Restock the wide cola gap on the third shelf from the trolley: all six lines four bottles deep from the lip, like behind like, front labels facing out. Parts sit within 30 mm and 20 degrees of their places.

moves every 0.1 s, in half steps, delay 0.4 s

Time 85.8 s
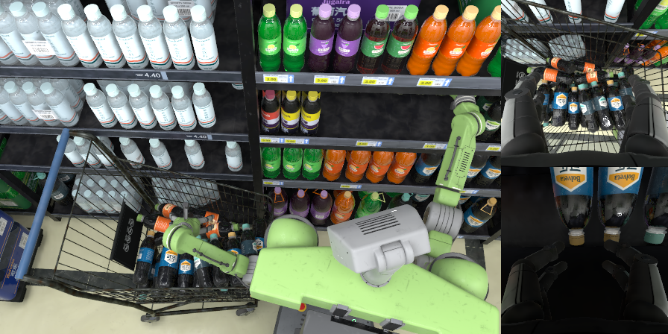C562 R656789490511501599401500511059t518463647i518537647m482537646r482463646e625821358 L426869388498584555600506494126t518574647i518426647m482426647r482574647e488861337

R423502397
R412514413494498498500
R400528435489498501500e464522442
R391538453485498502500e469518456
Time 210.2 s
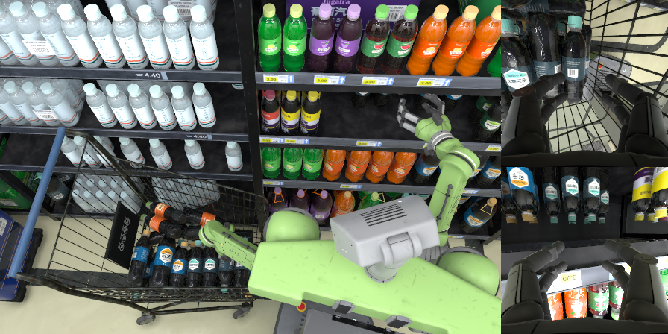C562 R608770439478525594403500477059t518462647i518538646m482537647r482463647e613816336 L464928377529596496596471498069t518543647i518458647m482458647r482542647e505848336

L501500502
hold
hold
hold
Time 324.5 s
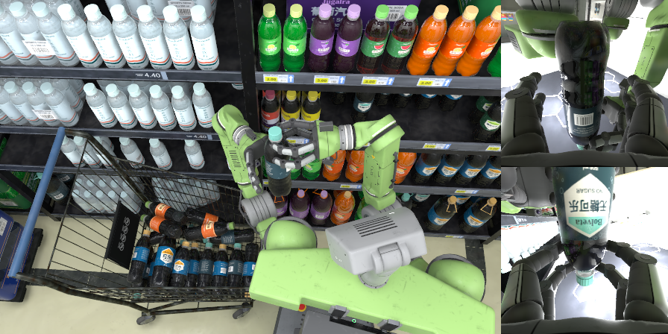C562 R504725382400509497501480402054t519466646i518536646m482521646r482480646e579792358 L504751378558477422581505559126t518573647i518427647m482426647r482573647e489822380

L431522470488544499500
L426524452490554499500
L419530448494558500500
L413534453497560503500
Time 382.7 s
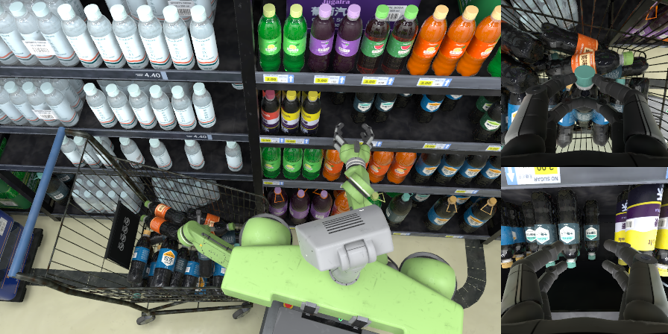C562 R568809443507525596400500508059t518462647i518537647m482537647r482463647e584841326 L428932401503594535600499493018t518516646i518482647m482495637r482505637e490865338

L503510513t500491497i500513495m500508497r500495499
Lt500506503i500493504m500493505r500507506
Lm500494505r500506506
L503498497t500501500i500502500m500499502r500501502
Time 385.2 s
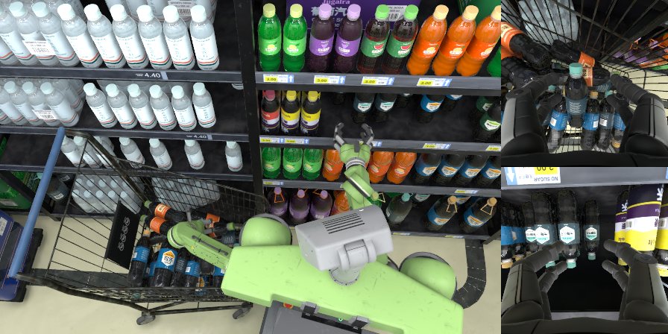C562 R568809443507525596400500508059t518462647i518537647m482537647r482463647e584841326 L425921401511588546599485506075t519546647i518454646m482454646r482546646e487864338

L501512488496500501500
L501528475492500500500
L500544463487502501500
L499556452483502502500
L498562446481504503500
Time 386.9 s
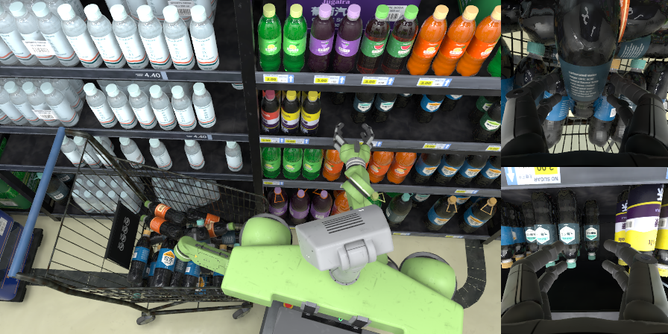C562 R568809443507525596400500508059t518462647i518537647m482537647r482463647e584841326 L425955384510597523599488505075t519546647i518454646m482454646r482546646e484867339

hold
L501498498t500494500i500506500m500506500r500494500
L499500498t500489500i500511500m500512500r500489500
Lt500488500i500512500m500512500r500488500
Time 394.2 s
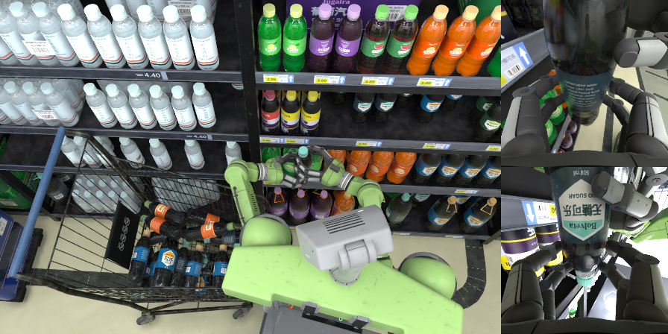C562 R528829429419503558442503419062t518461647i518539646m482525648r482477648e589853321 L529853430592533520521502402052t518534646i518465646m482464646r482536646e492851346

Rm500454471r500545471 Li499549477m499551475r499451478
Li499549477m499551475r499451478
Rr500544472 Li499549477m499551475r499451478
R501498496 Li499549477m499551476r499451478
R501496496 Li499549477m499551476r499451478
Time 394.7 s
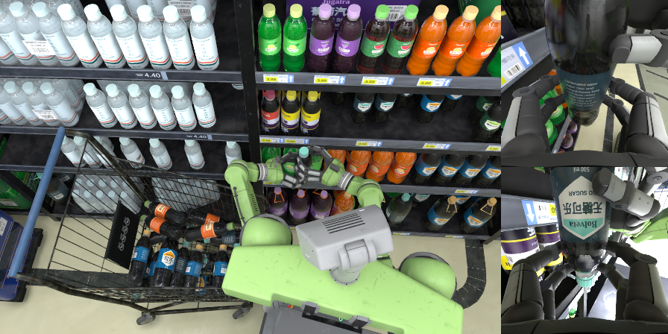C562 R528829429419503558442503419054t519466646i518536646m482522646r482480646e589853321 L529853430592533520520502402052t518534646i518466646m482464646r482536646e492852345

R501494496 Li499549477m499551476r499451478
R501490496 Li499549477m499551476r499451478
Li499549477m499551476r499451478
Li499549477m499551476r499451478
Li499549477m499551476r499451478
Li499549477m499551476r499451478
L501496496500500500500i499549477m499551476r499451478
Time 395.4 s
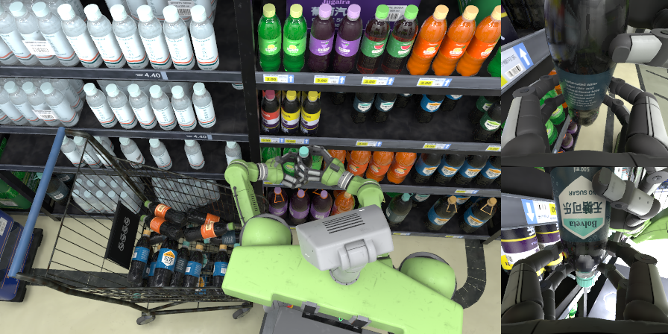C562 R528828430419504558442503419054t519466646i518536646m482521646r482480646e589853321 L529853430592533520520502402052t518534646i518466646m482464646r482536646e492851346

Li499549477m499551476r499451478
Li499549477m499551476r499451478
Li499549477m499551476r499451478
L501500498t500471490i499543482m499545481r499456483
Lt500487497i499520496m499521496r499480496
Lt500501500i500500501m500500501r500500501
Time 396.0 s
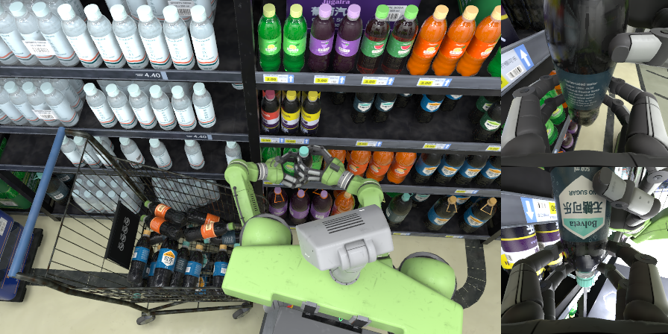C562 R528828429419504558442503419054t519466646i518536646m482521646r482480646e589853321 L529853430592533520520502402052t518534646i518466646m482464646r482536646e492851346

Li500499500m500499500r500501500
Lt500501500i500499500m500499500r500501500
Lt500501500i500499500m500499500r500501500
Rm500454472r500544473 Lt500503500i500496500m500497500r500503500
Lt500510500i500489500m500490500r500510500
Lt500515500i500485500m500485500r500514500
Lt500517500i500483500m500483500r500517500
Lt500516500i500483500m500483500r500517500
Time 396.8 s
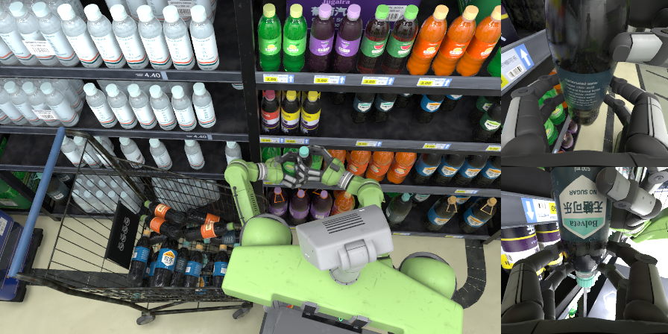C562 R528828429419504558442503419054t519466646i518536646m482521646r482480646e589853321 L528853430592533520521502402059t518538646i518463647m482461646r482539646e492851346

Lt500517501i500483500m500483500r500517500
Lt500516500i500485500m500485500r500515500
Lt500509500m500492500r500509500
hold
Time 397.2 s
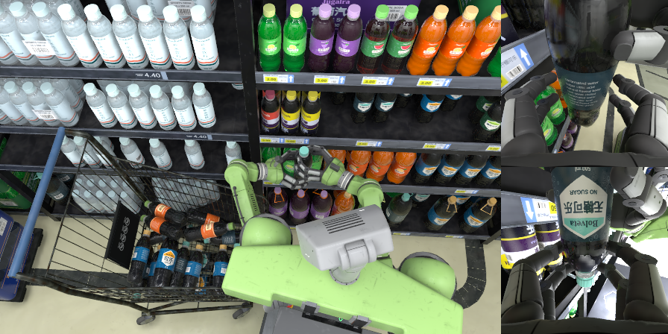C562 R528828429419503558442503419054t519466646i518536646m482521646r482480646e589853321 L528853430592533520520502402089t518553646i518448647m482447647r482553647e492851346

Ri500450477r500543474 Li500499500
hold
hold
hold
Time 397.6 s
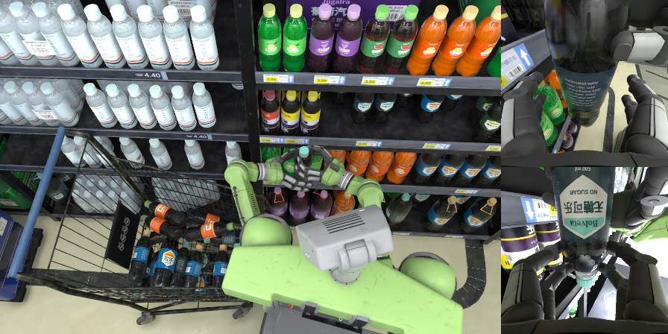C562 R528828429419503558442503419054t519466646i518536646m482521646r482480646e589853321 L528853430592533520520502402126t518573647i518428647m482427647r482573647e492851346

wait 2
L487494494
L468488489
L444480485
R501496496t499538485m501455473r501543475 L426476482
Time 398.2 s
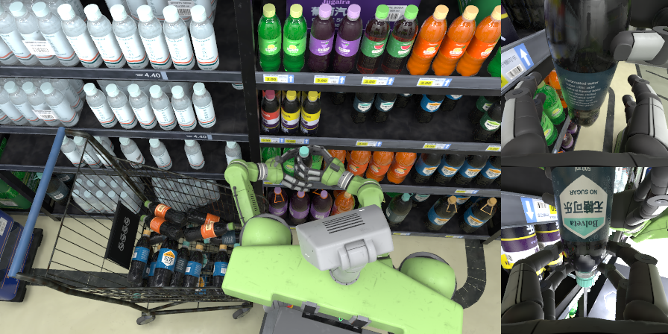C562 R528828429419503558442503419054t519466646i518536646m482521646r482480646e589853321 L528853430592533520520502402126t518573647i518427647m482427647r482573647e492851346

R515488498500502500500 L412484487495492505500
R534478503501506502500 L404500497491480510500
R561464506501510504500 L394514502486470513500
R583454508501514504500 L385526502483462518500
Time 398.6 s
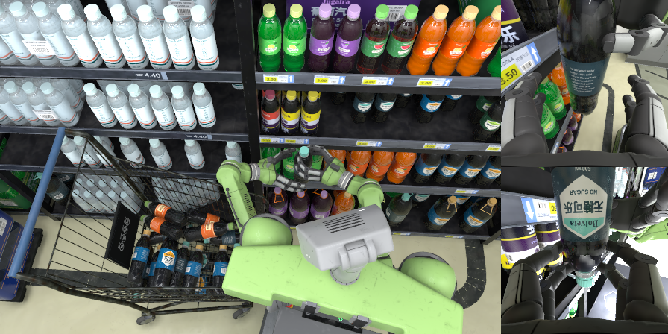C562 R528828429419503558442503419054t519466646i518536646m482521646r482480646e589853321 L520850428592533520521502402126t518573647i518427647m482427647r482573647e491850346

R599442510501516504500 L380532499480458519500
R609432511499518504500 L379534494478456521500
R611428511497520503500 L379532488478456521500
R611426510498522501500 L379530482478456521500
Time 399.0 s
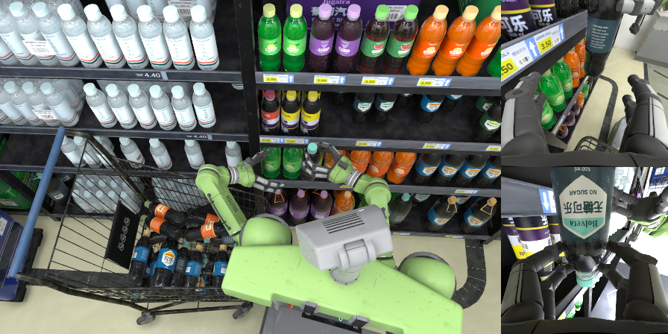C562 R537823431422502562438502422054t518466646i518536646m482521646r482480646e590852321 L498851428586541532536497407126t518573647i518427647m482427647r482573647e487847347

R612426506497524497500e519468515 L379528471478454519500e485508494
R616428500495526496500 L379524463478454519500
R616432498497528497500 L382522453478454521500
R616436500499530498500 L386520446475456522500
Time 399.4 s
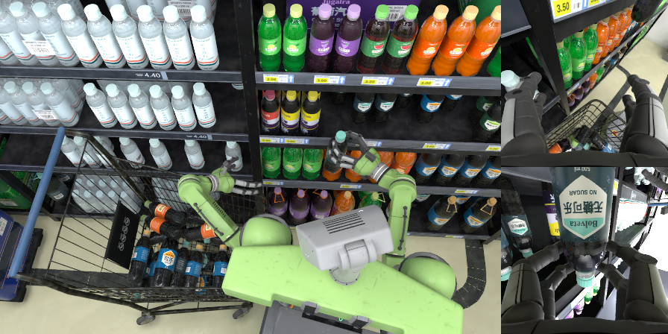C562 R563808434432501573427499432054t518466646i518536646m482521646r482480646e594848324 L469860427564559549566490426126t518573647i518427647m482427647r482573647e483846346

R617442503500534500500 L390518439473456522500
R618450507501540502500i501450476 L393514436473456522500
R615468511503548503500 L401510436476458520500
R607486510505556504500e501498496 L413508439478460519500e486508498
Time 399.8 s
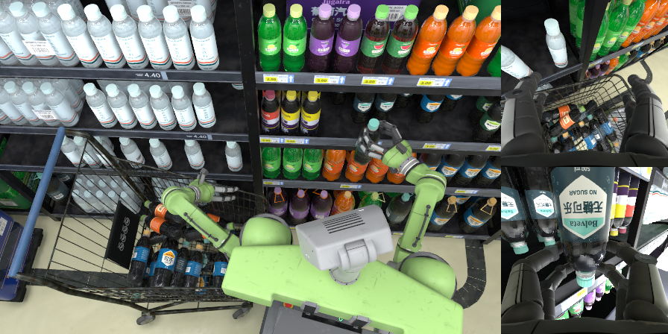C562 R584796435445505584416500445054t518466646i518536646m482521646r482480646e597843326 L447865420541573555586490449126t518573647i518427647m482427647r482573647e481846345

R585504515506554502500e487508480 L433506451482468514500e488508499
R561508521506544500500e485508488 L454502465487478509500e489504501
R536504543505528497500e496500514 L473498478495488505500
R517502567502514499500r500542476e509492544 L489500489497494503500
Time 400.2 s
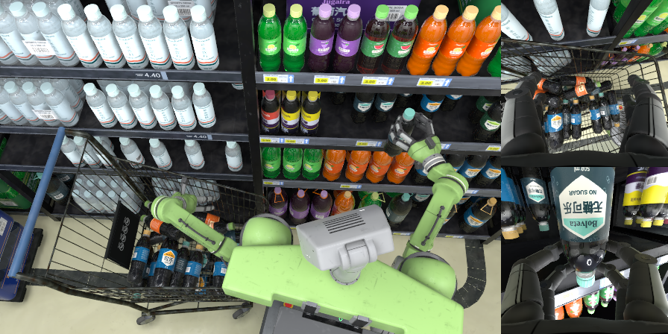C562 R609788438472503596404499472054t518466646i518536646m482521646r482480646e602840329 L425868407515586549597496478126t518573647i518427647m482427647r482573647e478846343

R509498581
R506500585
R504508578
R502520569
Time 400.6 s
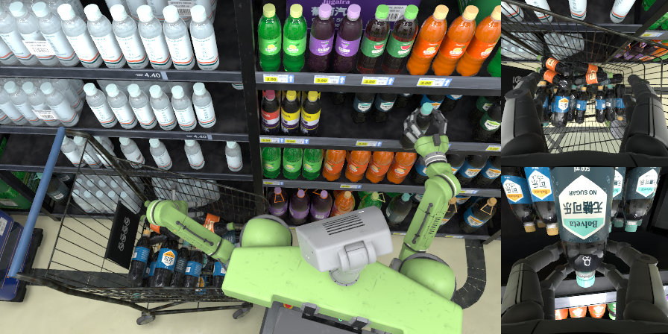C562 R621789445498500600400500498054t518466646i518536646m482521646r482480646e600841328 L416869401504590544600500492126t518573647i518427647m482427647r482573647e476847343

R502532561
R503536559
R503536549
R502530538
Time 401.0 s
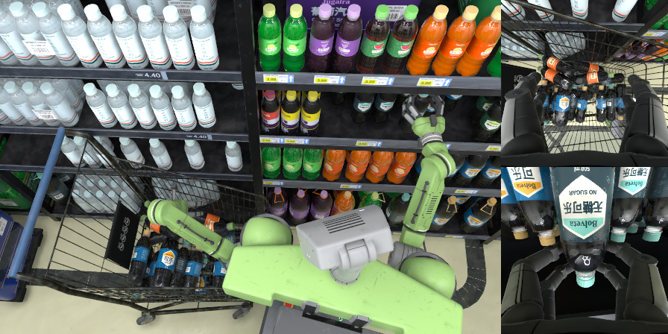C562 R623791463499500600400500499054t518466646i518536646m482521646r482480646e603837340 L416869401503590544600501493126t518573647i518427647m482427647r482573647e476847343

R500524523
R499518512
R499508504
hold
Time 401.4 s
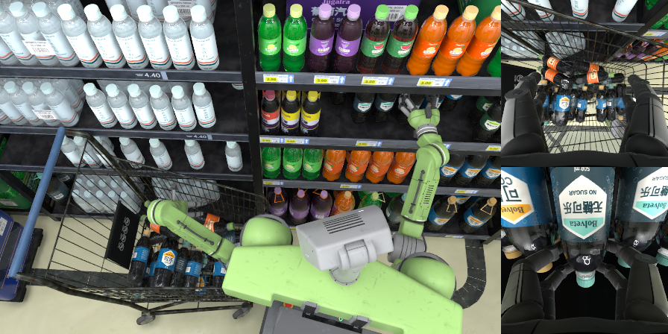C562 R624799474499500600400500499054t518466646i518536646m482521646r482480646e604837347 L416869401503590544600501493126t518573647i518427647m482427647r482573647e476847343

hold
R502506501
hold
hold
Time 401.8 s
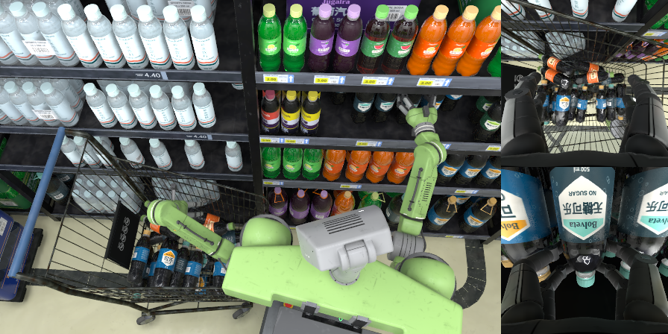C562 R623801477499499600400500499054t518466646i518536645m482521646r482480646e604838349 L416869400503590544600501493126t518573647i518427647m482427647r482573647e476847343

R501498496500500500500
hold
hold
Rt500538484i500450475m500455474r500542477
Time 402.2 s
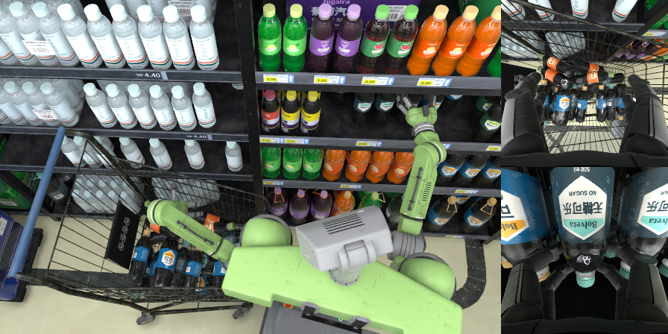C562 R623801478499499600400500499054t518466646i518536646m482521646r482480646e604838349 L416869401503590544600501493126t518573647i518427647m482427647r482573647e476847343

R501496496
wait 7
Rt500535487i500454479m500459478r500538481 L504518495499500496500t500499500i500501500
R501498496t500516496i500477494m500480493r500519494 L505540491496502493500t500493500i500506500m500506500r500494500
Rt500499500i500500501m500500501r500501500 L508566488491504489500t500488500i500511500m500511500r500489500
Ri500501500m500501500r500499500 L508584486487504486500t500489499i500511499m500510499r500489499
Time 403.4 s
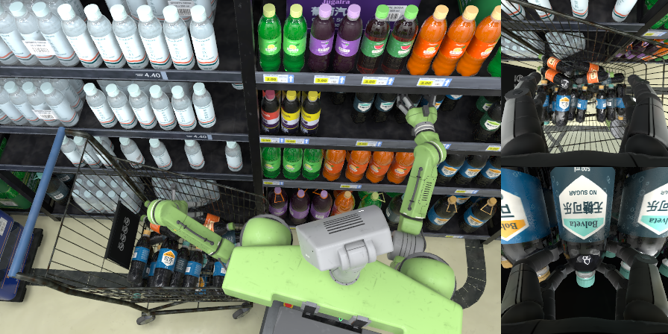C562 R623801478499500600400500499054t518466646i518536645m482521646r482480646e604837349 L416869401503590544600501493126t518573647i518427647m482427647r482573647e476847343

Rt500499500m500501499r500499499 L513604483483504485500t500492499i500510499m500510499r500490499
Rt500499500i500501500m500501499r500499499 L517614482479504484500t500495500i500511500m500511500r500489500
Rt500497500i500502500m500502500r500498500 L520620481478504484500t500495500i500512500m500512500r500488500
R500500494t500495500i500505500m500511500r500489500 L520620481479504484500t500495500i500512500m500512500r500488500
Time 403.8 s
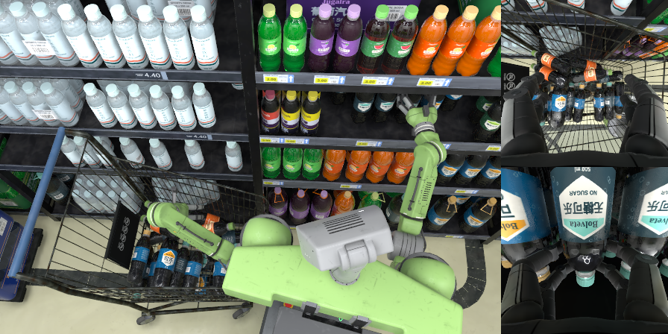C562 R623801477499499600400500499058t519464646i518538646m482524647r482478647e604838349 L417879399509592539599494491111t518563647i518436647m482436647r482564647e476850343

R502500478t500495500i500505500m500512500r500486500 L520620479479504484500t500494500i500505500m500504500r500490500
R503500459t500495500i500505500 L523618477479502486500t500492500i500505500m500505500r500495500
R500496440i500502500 L525618478479502486500t500491500m500504500r500497500
R496492424t500499500i500498500r500498500 L527614478480502488500t500499501i500507500m500507500r500493500
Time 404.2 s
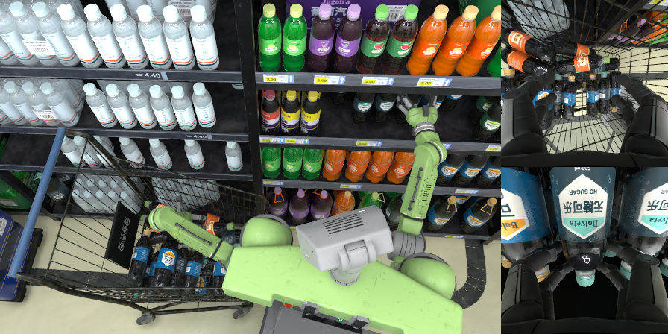C562 R623801477499499600400500499061t519462646i518539646m482525646r482476646e604838349 L420901396520594527598482490092t518556647i518448647m482448647r482553647e475853344

R491494404t500503500i500496500 L525604478482502489500t500488499i500525496m500524496r500476496
R484496390498498499500t500505500i500495500 L522590479484502491500t500498500i500500501m500501500r500501500
R472496389492492500500t500505500i500495500 L516564486488502492500t500496499i500499500m500500501r500502500
R462494403484486500500 L511542489493502496500t500503500i500488501m500488501r500512501
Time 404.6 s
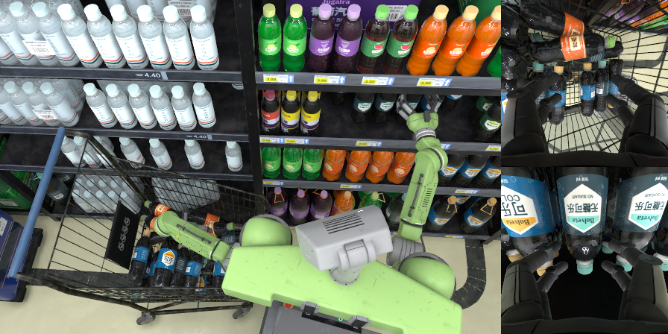C562 R623801470499500600400500499071t519456646i518544646m482536646r482463646e603840344 L425926391532594512595469491075t518547646i518455647m482455647r482544647e472858347

R456494434476478498500 L506522493496500499500e497510503
R456494463470472496500 L505510497m500495500e502510501
R465496482474476497500 Le502504499
R476496489482482499500e513476522 Lr500501500
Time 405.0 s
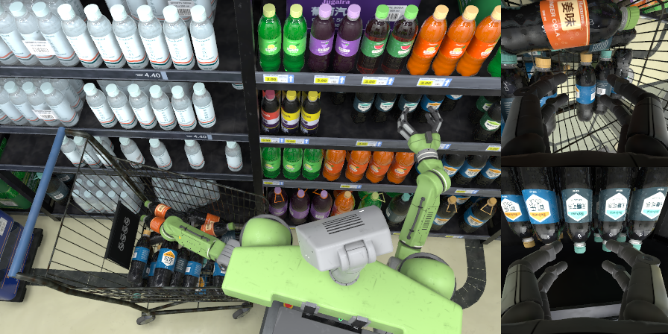C562 R619800449497502600400500497063t519461646i518539646m482537646r482463646e599844328 L430946387540592500591460494062t518541646i518464647m482464646r482536646e467860351

R488498492488490499500e511492520
R496498493e508502517 Le502500499
R499498496
hold
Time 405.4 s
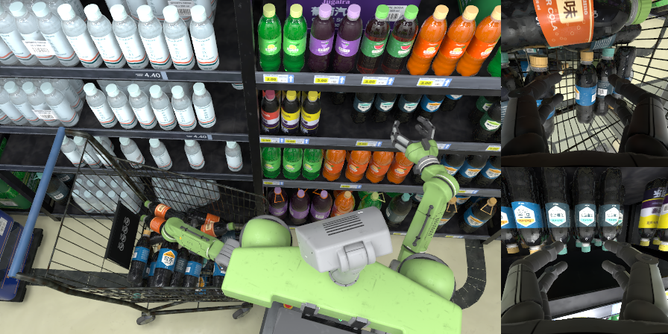C562 R610800440482520596402500482060t519462646i518538646m482537646r482463646e599839327 L431949386541591498591459495069t518543646i518458647m482457647r482542646e466861352

hold
hold
L502504484499500498500
L503512466499500496500
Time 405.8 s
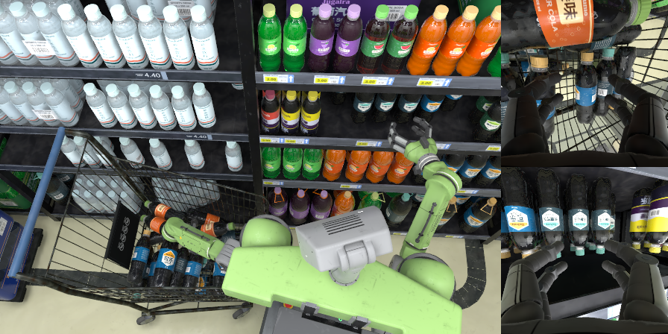C562 R608800439478525594403500477060t519462646i518538646m482537646r482463646e601839330 L431949386541591498591459495069t518543646i518458647m482457647r482542646e466861351

L506522446500500492500
L508528432501500490500
L508532425499500489500
L508532425499500489500
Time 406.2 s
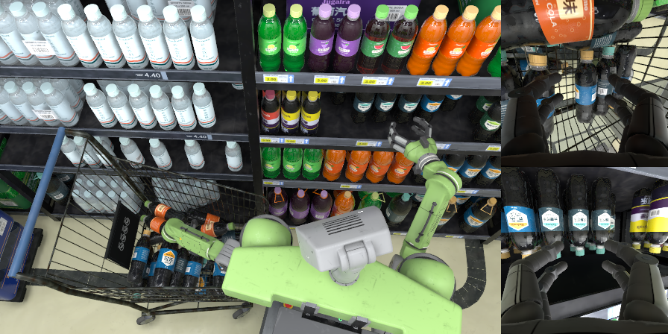C562 R608800439478525594403500477060t519462646i518538646m482537646r482463646e601839330 L431950384542591497591458495069t518543646i518458647m482457647r482542646e466861351

L511534430499500489500
L512534441498502491500
L519538462
L523540483
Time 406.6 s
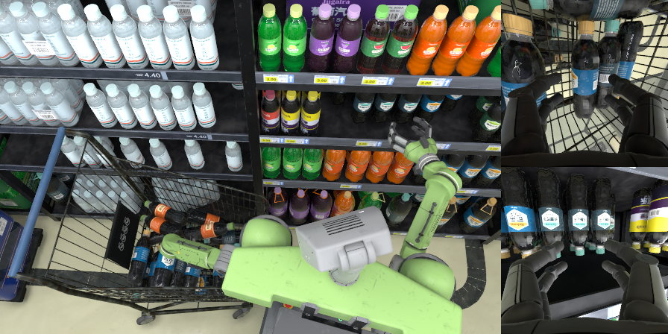C562 R608800439478525594403500477060t519462646i518538646m482537646r482463646e601839330 L433957369550587498587450495069t518543646i518458647m482457647r482542646e463863346

L524536494
L519528497
L517524498
L515520500
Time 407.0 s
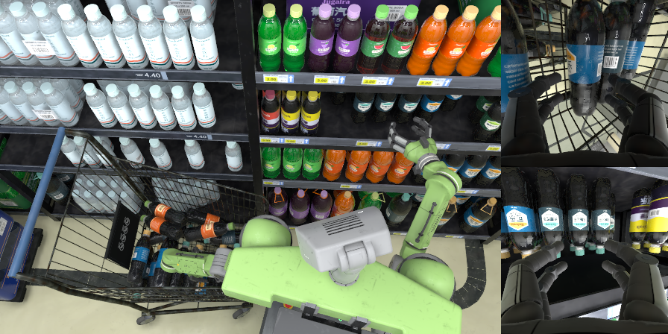C562 R608800439478525594403500477060t519462646i518538646m482537646r482463646e601839330 L436964360554584497584446495069t518543646i518457647m482457647r482542646e460863345

L509512498
hold
hold
hold
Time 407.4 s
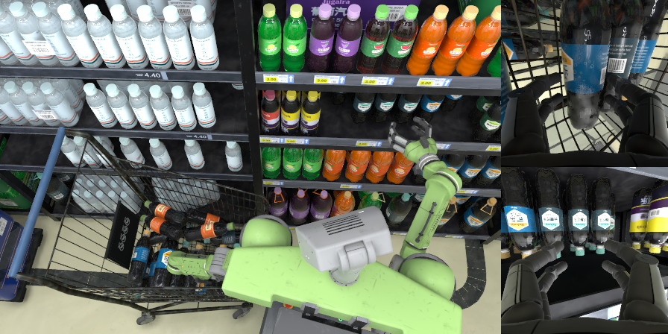C562 R608800439478525594403500477060t519462646i518538646m482537646r482463646e601839330 L440970360553585496584447495069t518543646i518457647m482457647r482542646e459863345

hold
L506506500t500494500i500506500m500505500r500494500
L508508500499498502500t500488500i500511500m500511500r500489500
L509508498i500512500m500512500r500488500
Lt500500501i500501500m500501500r500499500
